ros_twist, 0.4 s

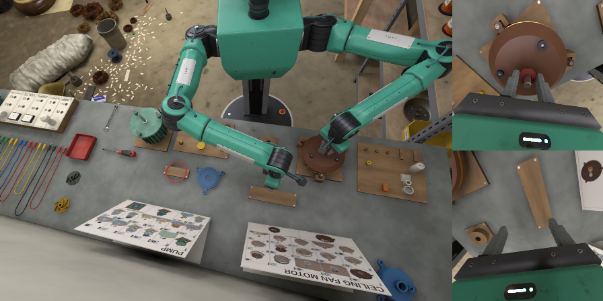R 632 46 934, 0 0 -100, 93 -36 0, 80. L 494 278 900, -1 1 -100, -83 -56 0, 33. Base. Camera 864 -38 1810, -38 -11 -92, -2 99 -12

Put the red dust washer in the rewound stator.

right_twist: {linear: {x: 0.000, y: 0.000, z: 0.000}, angular: {x: 0.00, y: 0.00, z: 0.00}}
right_gripper: {position: 0.080}
left_twist: {linear: {x: 0.000, y: -0.001, z: -0.027}, angular: {x: 0.00, y: 0.00, z: 0.00}}
left_gripper: {position: 0.000}
cmd_vel: {linear: {x: 0.000, y: 0.000}, angular: {z: 0.000}}
